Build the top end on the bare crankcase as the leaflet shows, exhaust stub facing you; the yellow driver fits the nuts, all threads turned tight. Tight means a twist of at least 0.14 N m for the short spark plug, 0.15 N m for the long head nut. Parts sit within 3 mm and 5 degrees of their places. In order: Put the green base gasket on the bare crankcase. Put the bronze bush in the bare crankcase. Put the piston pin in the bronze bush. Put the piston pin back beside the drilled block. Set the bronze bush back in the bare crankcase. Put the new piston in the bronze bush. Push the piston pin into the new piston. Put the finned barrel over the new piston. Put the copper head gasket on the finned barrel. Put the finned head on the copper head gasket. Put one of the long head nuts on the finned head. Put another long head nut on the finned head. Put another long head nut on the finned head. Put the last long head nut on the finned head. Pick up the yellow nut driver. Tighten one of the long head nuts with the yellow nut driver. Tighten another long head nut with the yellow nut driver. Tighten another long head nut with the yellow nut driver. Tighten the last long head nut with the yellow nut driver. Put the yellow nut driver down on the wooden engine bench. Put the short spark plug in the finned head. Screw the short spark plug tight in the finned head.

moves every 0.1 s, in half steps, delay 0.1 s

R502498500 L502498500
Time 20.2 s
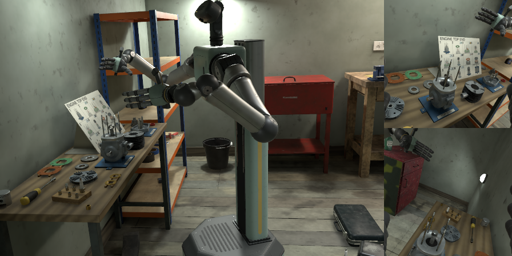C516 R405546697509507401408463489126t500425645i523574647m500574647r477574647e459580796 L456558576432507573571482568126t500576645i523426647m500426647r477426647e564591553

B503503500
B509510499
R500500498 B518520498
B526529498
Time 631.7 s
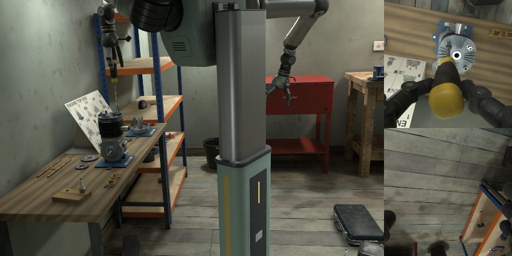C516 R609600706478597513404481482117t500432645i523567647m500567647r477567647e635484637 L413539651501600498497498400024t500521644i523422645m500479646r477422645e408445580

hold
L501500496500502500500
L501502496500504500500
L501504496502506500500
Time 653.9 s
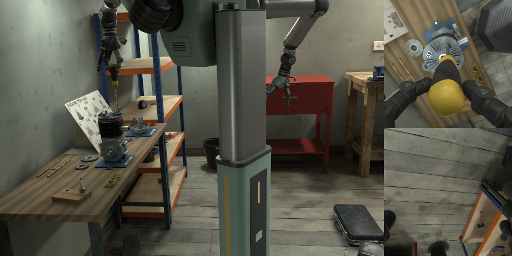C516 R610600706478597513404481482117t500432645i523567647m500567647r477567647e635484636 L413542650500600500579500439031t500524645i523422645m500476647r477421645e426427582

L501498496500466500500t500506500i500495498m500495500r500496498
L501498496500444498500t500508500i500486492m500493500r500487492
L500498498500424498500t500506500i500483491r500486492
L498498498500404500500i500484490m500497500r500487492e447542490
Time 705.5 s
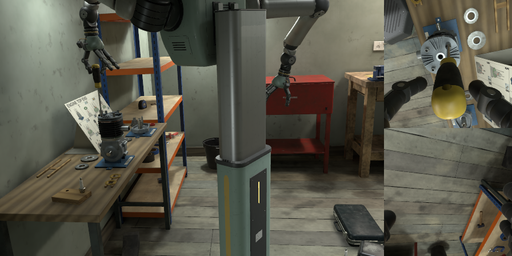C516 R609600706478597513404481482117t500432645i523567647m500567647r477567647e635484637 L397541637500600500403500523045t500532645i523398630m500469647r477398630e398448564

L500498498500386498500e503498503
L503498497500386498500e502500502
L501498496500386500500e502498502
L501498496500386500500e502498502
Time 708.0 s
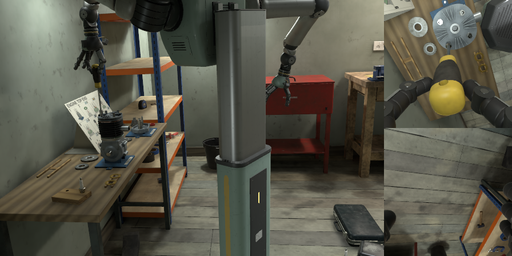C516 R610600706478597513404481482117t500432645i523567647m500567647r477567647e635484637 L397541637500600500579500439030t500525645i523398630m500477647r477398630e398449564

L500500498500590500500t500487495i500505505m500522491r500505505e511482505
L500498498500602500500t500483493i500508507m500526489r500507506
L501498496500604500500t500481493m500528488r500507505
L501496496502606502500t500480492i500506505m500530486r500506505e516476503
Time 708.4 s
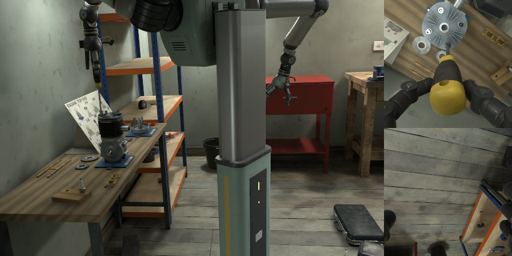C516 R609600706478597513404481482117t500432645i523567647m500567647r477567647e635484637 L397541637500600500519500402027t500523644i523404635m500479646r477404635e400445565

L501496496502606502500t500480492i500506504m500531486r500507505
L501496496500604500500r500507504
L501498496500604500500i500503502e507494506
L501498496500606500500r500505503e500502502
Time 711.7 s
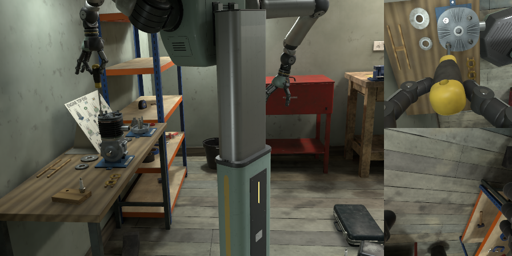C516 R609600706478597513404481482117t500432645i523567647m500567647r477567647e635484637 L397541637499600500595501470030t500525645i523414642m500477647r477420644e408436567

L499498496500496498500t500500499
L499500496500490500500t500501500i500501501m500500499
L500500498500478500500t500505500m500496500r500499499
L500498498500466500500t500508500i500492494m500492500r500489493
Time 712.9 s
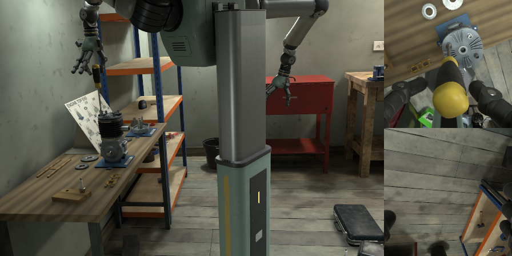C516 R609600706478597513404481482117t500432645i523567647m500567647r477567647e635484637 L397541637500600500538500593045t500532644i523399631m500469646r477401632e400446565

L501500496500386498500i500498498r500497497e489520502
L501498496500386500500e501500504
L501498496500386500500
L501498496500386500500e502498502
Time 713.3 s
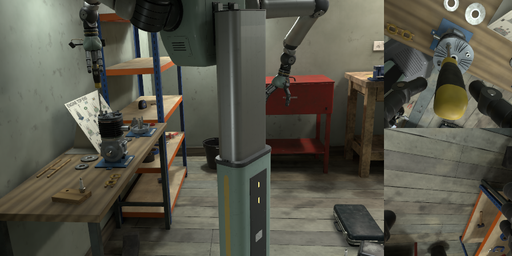C516 R609600706478597513404481482117t500432645i523567647m500567647r477567647e635484637 L397541637500600500454500589045t500532644i523397629m500469646r477398629e398448565

L500500498500384500500
L500498498500386500500e503496503
L499500496500386498500e502498500
L499498496502386500500e504494501
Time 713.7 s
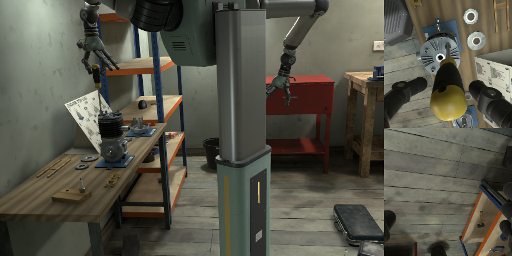C516 R609600706478597513404481482117t500432645i523567647m500567647r477567647e635484637 L397541637500600500403500522045t500532644i523397629m500469646r477398629e399448565

L501498496500386500500e500502502
L501498496500386500500e502500502
L501500496500386498500e500502502
L500498498502386498500e502498500
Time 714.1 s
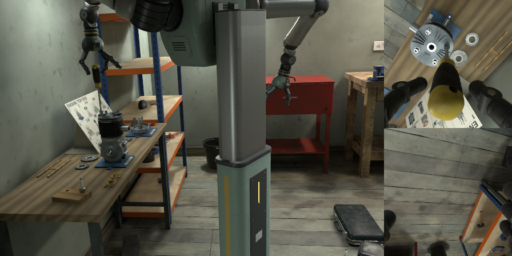C516 R610600706478597513404481482117t500432645i523567647m500567647r477567647e635484637 L397541637500600500419500441045t500532644i523397629m500469646r477398629e399448565

L499498496500386500500e502500502
L501498496500386500500e502498502
L501498496500386500500e500500502
L501498496500386500500e498504500
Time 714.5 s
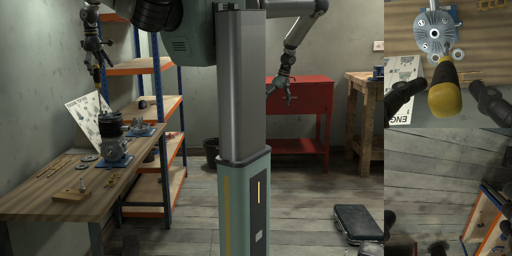C516 R610600706478597513404481482117t500432645i523567647m500567647r477567647e635484637 L397541637500600500493500400045t500532644i523397629m500469646r477398629e399448565

L501500496502386500500e500502500
L500500498502386500500
L501498496500386498500e492516500
L499498496500392498500e496510501
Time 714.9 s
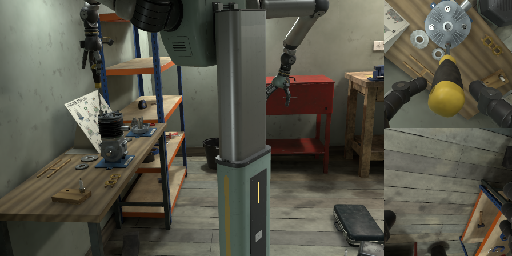C516 R610600706478597513404481482117t500432645i523567647m500567647r477567647e635484637 L397541637500600500571500430045t500532644i523397629m500469646r477398629e398450565

L499498496502434500500
L501498496500476500500
hold
hold
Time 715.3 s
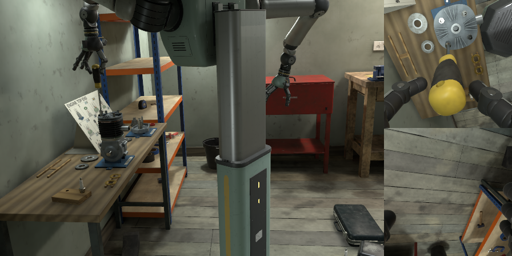C516 R609600706478597513404481482117t500432645i523567647m500567647r477567647e635484637 L397541637500600500589500454045t500532644i523397629m500469646r477398629e397451565

Lt500499500m500501500
Lt500496500m500504500
L501500496502502500500
Lt500496500m500504500
L499498496500506500500t500496500m500504500
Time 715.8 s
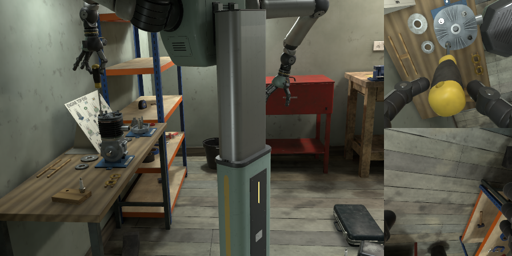C516 R609600706478597513404481482117t500432645i523567647m500567647r477567647e635484637 L397541637500600500588500453038t500529644i523397629m500473646r477398629e397451564

L499498496500510500500t500496500m500504500
L500498498500520500500t500496500m500504500
L500498498500536500500t500496500m500504500e507488504
L501498496500566500500t500499500m500501500
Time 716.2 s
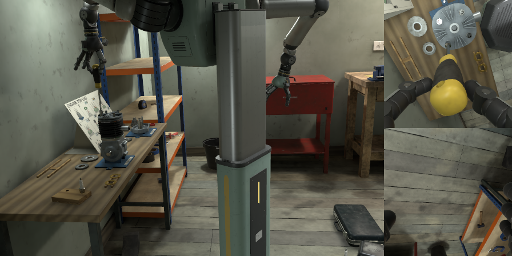C516 R609600706478597513404481482117t500432645i523567647m500567647r477567647e635484637 L397541637500600500579500439031t500525644i523397629m500477646r477398629e398449565

L501498496500594500500t500494499i500502502m500511497r500502502
L500500498500606500500t500486495i500506505m500523491r500505505e513478505
L500500498500606502500t500480492m500531486r500506505
L501498496500606502500i500506505m500529487r500506505
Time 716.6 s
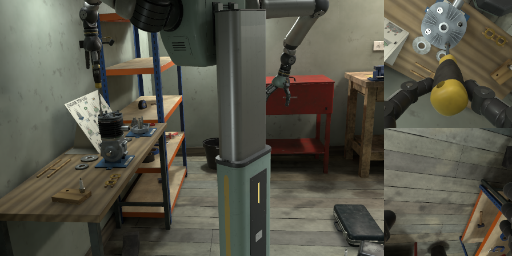C516 R609600706478597513404481482117t500432645i523567647m500567647r477567647e635484637 L397541637500600500516500401027t500524644i523402633m500479646r477402633e400445566

L501498496500608500500t500479493i500506505m500530487r500506505e518476504
L501498496500608500500i500506505r500507505
L501498496500608500500t500480493i500507505r500507505e506492501
L501498496500608500500i500506504e496506501
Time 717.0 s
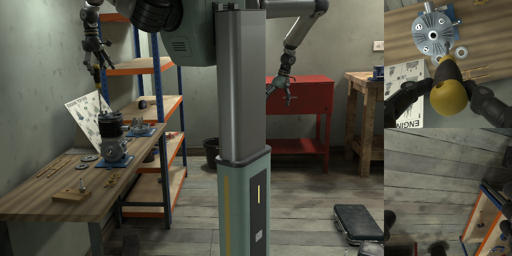C516 R610600706478597513404480482117t500432645i523567647m500567647r477567647e635484637 L397541637500600500440500420027t500523644i523408638m500479646r477409639e403441566

L499498496500608500500i500503502m500531486r500505503
L498498498500608500500i500504502e502500502
L501498496500608502500
L501498496500608502500i500503502r500503502e500502502
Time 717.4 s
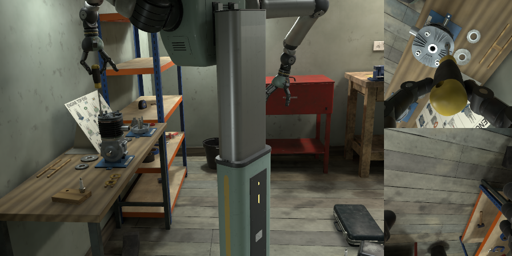C516 R609600706478597513404481482117t500432645i523567647m500567647r477567647e635484637 L397541637500600500401500489027t500523644i523414641m500479646r477414642e403441566

L501498496500606500500i500504502r500503502
L499498496500606500500e500502502
L501498496500608502500i500502501r500501500
L501498496500608500500i500502501r500499499e498506502
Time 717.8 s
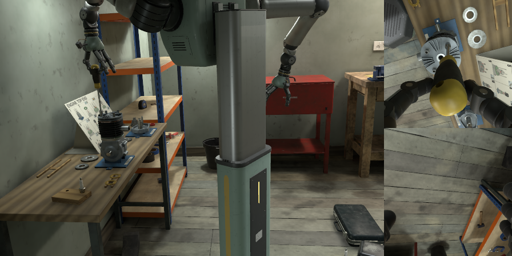C516 R609600706478597513404481482117t500432645i523567647m500567647r477567647e635484637 L397541637500600500424500565027t500523644i523418643m500479646r477417643e403441566

L501498496500608500500i500502501r500500499
L499500496500608500500r500502501e498504502
L501498496500608502500r500504502
L501498496500606502500e500502502
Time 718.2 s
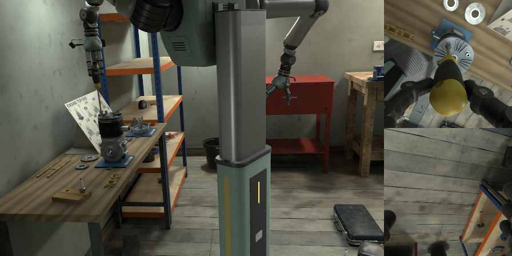C516 R609600706478597513404481482117t500432645i523567647m500567647r477567647e635484637 L397541637500600500494500600027t500523644i523419644m500479646r477418644e403441566

L501500496500608500500
L499500496500608500500e500502502
L499498496500608502500
L501498496500608500500e499502504
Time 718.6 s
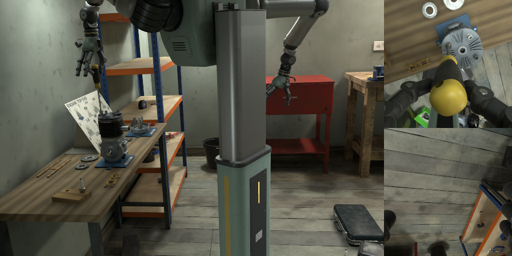C516 R609600706478597513404481482117t500432645i523567647m500567647r477567647e635484637 L397541637500600500569500573027t500523644i523419644m500479646r477420644e403441566

L500498498500608500500
L500500498500608500500
L501498496500604502500
L501498496500590502500
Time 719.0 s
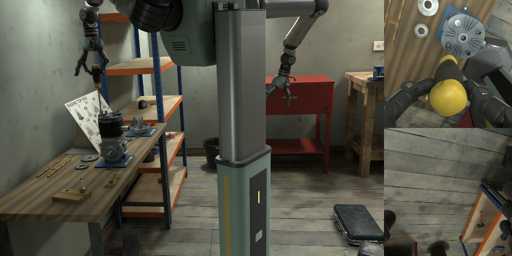C516 R609600706478597513404481482117t500432645i523567647m500567647r477567647e635484637 L397541637500600500600500501027t500523644i523419644m500479646r477420644e405438567

L500500498500572500500
L502500500502564500500e554452522
L502500498502546502500e570440528
L503498495500520502500
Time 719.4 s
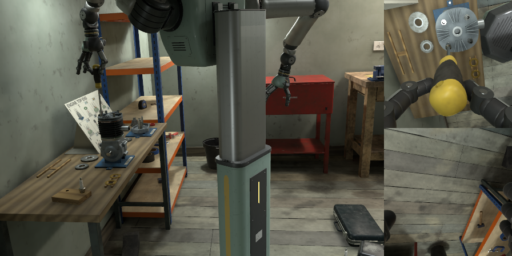C516 R609600706478597513404481482117t500432645i523567647m500567647r477567647e635484637 L397542637499600500589501455027t500523644i523419644m500479646r477420644e415430570

hold
L497500495
hold
hold
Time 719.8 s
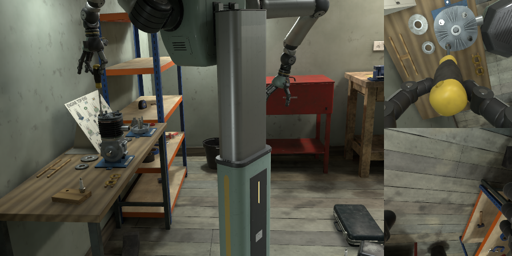C516 R609600706478597513404481482117t500432645i523567647m500567647r477567647e635484637 L397542637500600500589500454027t500523644i523419644m500479646r477420644e416429571

Lt500486495i500501500m500522492r500501500
L500498498500498498500t500496499m500507498
Lt500501500i500499500m500500501r500499500
Li500499500m500499500r500499500
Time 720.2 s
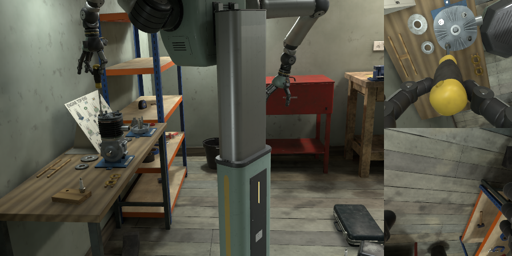C516 R610600706478597513404480482117t500432645i523567647m500567647r477567647e635484637 L397541637500600500589500454029t500524645i523420644m500477646r477421645e415429570

L499500496500496500500t500501500
L499500494500490500500m500500499
L499500496500480500500t500503500m500498500
L500500498500466500500t500507500i500492495m500493500r500492495
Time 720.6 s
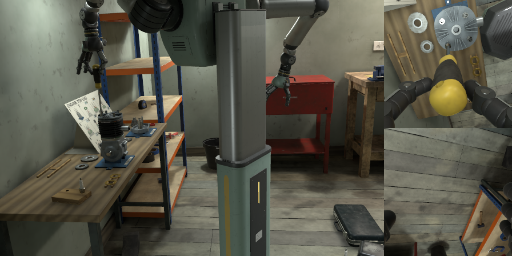C516 R609600706478597513404481482117t500432645i523567647m500567647r477567647e635484637 L397542637500600500592500462032t500526645i523419644m500476646r477420645e415430570

L500498498500444500500t500508500i500488493m500493500r500487492e475522492
L501498496500424500500t500505500i500487492m500495500r500483489e456540484
L499500494500404498500t500502500i500488492r500487491e447554482
L497498493500390498500i500492494r500490492
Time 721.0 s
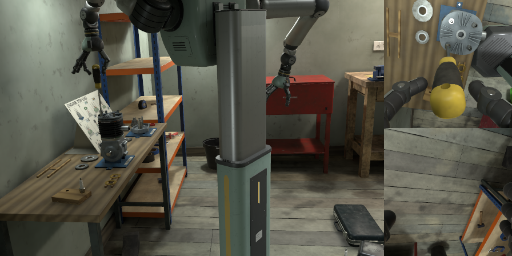C516 R610600706478597513404480482117t500432645i523567647m500567647r477567647e635484637 L397542637501600500599499516045t500532645i523405636m500469646r477404635e406437567

L499498496500384500500i500494495
L503498497500384500500r500496497
L503498497498382500500i500496496
L500498498498382500500
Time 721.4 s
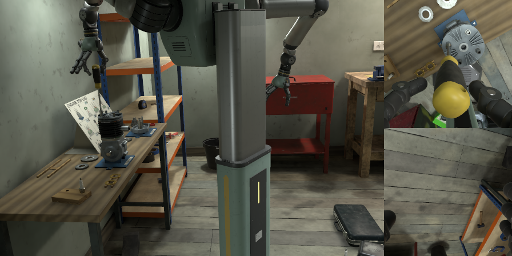C516 R610600706478597513404481482117t500432645i523567647m500567647r477567647e635484637 L397541637501600500551500586045t500532645i523400632m500469646r477397629e401444565

L500500498500382500500e489518502
L499500496500382500500i500496496
L499498496500382500500i500496496
L501500496500382500500e492518500
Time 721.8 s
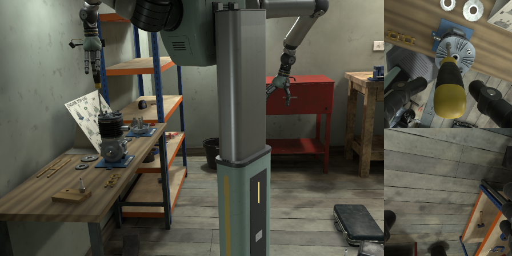C516 R609600706478597513404481482117t500432645i523567647m500567647r477567647e635484637 L397541637500600500464500593045t500532645i523401632m500469646r477398629e398449565

L501500496500382500500e500502500
L501498496500382500500e502498502
L500498498500382500500e502498502
L500500498500382498500e500502502
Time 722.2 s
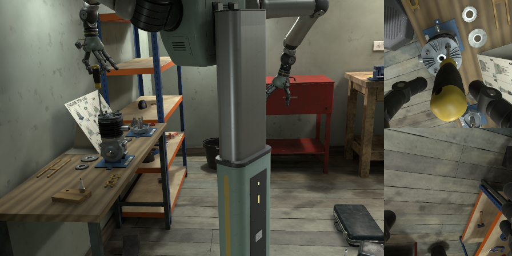C516 R610600706478597513404481482117t500432645i523567647m500567647r477567647e635484637 L397541637500600500405500531045t500532645i523401632m500469646r477398629e398449565

L501500496500384498500e500504502
L499498496500384500500e502498500
L499498496500382500500e502500502
L501498496500382500500e502498502
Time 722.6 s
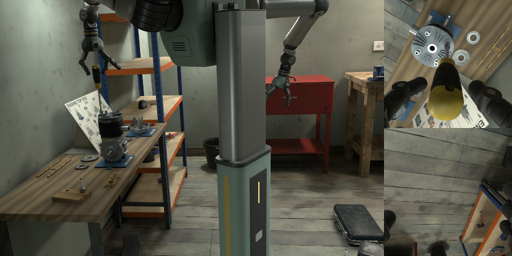C516 R609600706478597513404481482117t500432645i523567647m500567647r477567647e635484637 L397542637500600500416500446045t500532645i523401633m500469646r477398629e398449565

L501498496500382500500e500502502
L501498496500384498500e502498502
L501500496500384498500e500502502
L501498496500382500500e502498502
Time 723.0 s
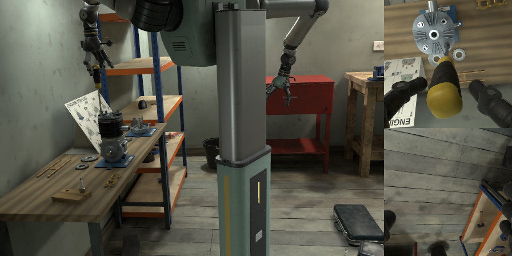C516 R610600706478597513404481482117t500432645i523567647m500567647r477567647e635484637 L397542637500600500489500401045t500532645i523401633m500469646r477398629e398449565

L501498496500382500500e500504502
L500498498500382500500e502500502
L501500496500382500500e500504502
L501498496500390500500
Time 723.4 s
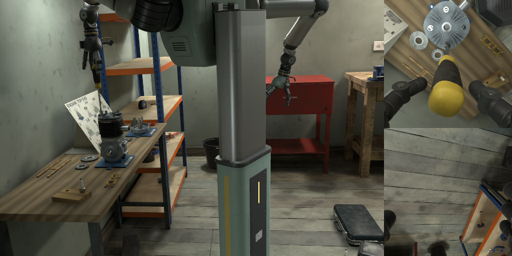C516 R609600706478597513404481482117t500432645i523567647m500567647r477567647e635484637 L397541637500600500570500429045t500532645i523401633m500469646r477398629e398449565

L499500496500430500500
hold
hold
hold
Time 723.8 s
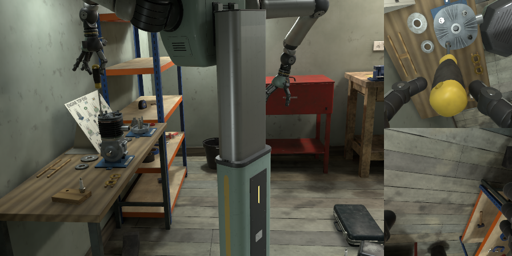C516 R609600706478597513404481482117t500432645i523567647m500567647r477567647e635484637 L397542637500600499588500453045t500532645i523401633m500469646r477398629e397451565

L503498497t500499500i500496497m500501500
L503496497t500496500m500505500
hold
Lt500496500m500505500
L501500496500504500500t500496500m500505500
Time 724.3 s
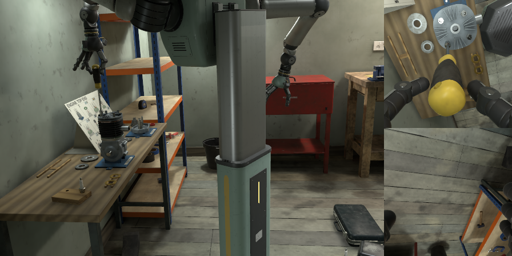C516 R610600706478597513404481482117t500432645i523567647m500567647r477567647e635484637 L397541637500600499588500453038t500529645i523398630m500473646r477398629e397451565

L500500498500510500500t500496500m500505500
L500498498502522500500t500496500m500505500
L501498496502536500500t500496500m500505500e506488501
L501498494500564500500t500496499i500501500m500507498
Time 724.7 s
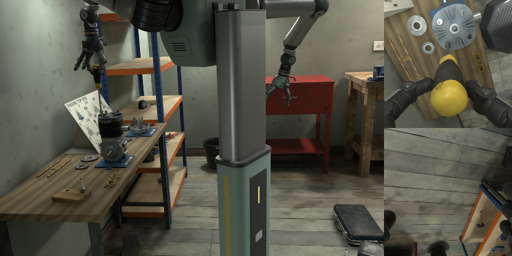C516 R609600706478597513404481482117t500432645i523567647m500567647r477567647e635484637 L397541637500600500582500442031t500526645i523398629m500477647r477398629e398450565

L501498496500590500500t500489496i500504503m500518493r500503502
L500500498500602500500t500481493i500506505m500529487r500506505e513478505
L500498498500604500500t500480492i500506505m500530486r500506505
L501498496500606500500t500479493i500506505m500531486r500506505
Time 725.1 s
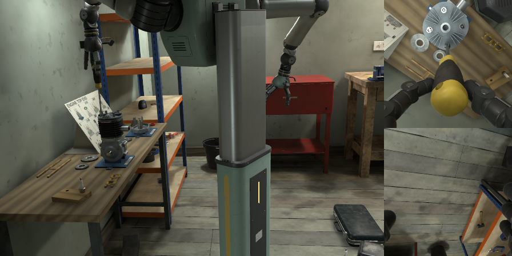C516 R609600706478597513404481482117t500432645i523567647m500567647r477567647e635484637 L397542637500600500528500404027t500525644i523402633m500479646r477401633e400446565

L501498496502604500500i500507505r500506505e516478503
L501498496502604500500i500507504r500507505
L499498496500604500500i500507504r500507505e509490506
L500498498500604500500i500507504r500504503
